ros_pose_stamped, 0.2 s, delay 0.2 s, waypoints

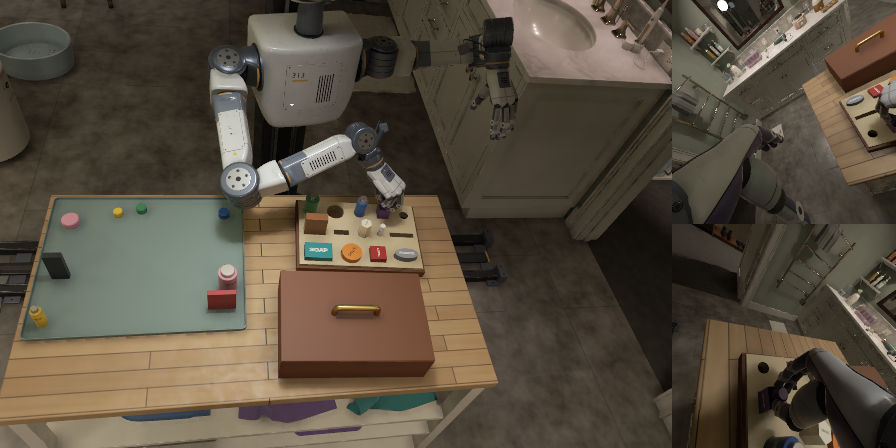R 451 131 84, 2 4 -100, 77 64 4, 12, tips 14 32 123, 24 58 125, 6 59 125, -10 43 56, -22 42 51. L 399 391 299, 0 0 -100, -100 0 0, 96, tips 15 12 123, 21 -106 124, 4 -106 125, -13 -107 122, -28 -104 102. Base. Camera 1244 -475 1153, -55 32 -77, 33 93 15
right_pose: {position: {x: 0.4508, y: 0.1314, z: 0.0844}, orientation: {x: -0.422, y: -0.906, z: -0.021, w: 0.001}}
right_gripper: {position: 0.0121}
right_thumb: {thumb_x: 0.0140, thumb_y: 0.0318, thumb_z: 0.1234}
right_index: {index_x: 0.0235, index_y: 0.0585, index_z: 0.1253}
right_middle: {middle_x: 0.0063, middle_y: 0.0592, middle_z: 0.1252}
right_ring: {ring_x: -0.0102, ring_y: 0.0428, ring_z: 0.0561}
right_little: {little_x: -0.0220, little_y: 0.0423, little_z: 0.0508}
left_pose: {position: {x: 0.3989, y: 0.3906, z: 0.2993}, orientation: {x: 0.707, y: -0.707, z: 0.000, w: 0.000}}
left_gripper: {position: 0.0960}
left_thumb: {thumb_x: 0.0151, thumb_y: 0.0120, thumb_z: 0.1231}
left_index: {index_x: 0.0211, index_y: -0.1057, index_z: 0.1242}
left_middle: {middle_x: 0.0040, middle_y: -0.1062, middle_z: 0.1253}
left_ring: {ring_x: -0.0125, ring_y: -0.1069, ring_z: 0.1215}
left_little: {little_x: -0.0281, little_y: -0.1044, little_z: 0.1022}
base: {forward: 0.0000, left: 0.0000, turn_left: 0.000}

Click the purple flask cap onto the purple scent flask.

right_pose: {position: {x: 0.4510, y: 0.1314, z: 0.0850}, orientation: {x: -0.422, y: -0.906, z: -0.017, w: -0.001}}
right_gripper: {position: 0.0164}
right_thumb: {thumb_x: 0.0141, thumb_y: 0.0282, thumb_z: 0.1234}
right_index: {index_x: 0.0236, index_y: 0.0618, index_z: 0.1253}
right_middle: {middle_x: 0.0064, middle_y: 0.0624, middle_z: 0.1252}
right_ring: {ring_x: -0.0105, ring_y: 0.0423, ring_z: 0.0559}
right_little: {little_x: -0.0216, little_y: 0.0423, little_z: 0.0507}
left_pose: {position: {x: 0.4002, y: 0.3911, z: 0.2988}, orientation: {x: 0.707, y: -0.707, z: 0.000, w: 0.001}}
base: {forward: 0.0000, left: -0.0002, turn_left: 0.000}
